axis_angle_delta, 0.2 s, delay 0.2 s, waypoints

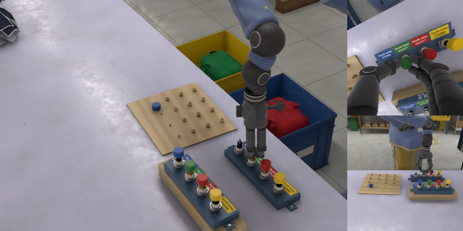R 616 -472 995, 0 1 -100, 90 43 0, 18, tips 0 -21 177, 15 19 179, -15 19 178. Base. Camera 1848 -162 2124, -71 -32 -62, -38 92 -4

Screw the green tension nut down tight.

position: 0.0 0.1 0.0; rotation: 0.01 0.01 -1.00 39.3; gripper: 0.4; thumb: 0.0 0.2 -0.1; index: 0.0 -0.2 -0.1; middle: 0.0 -0.2 -0.1
base: 0.0 0.0 0.0
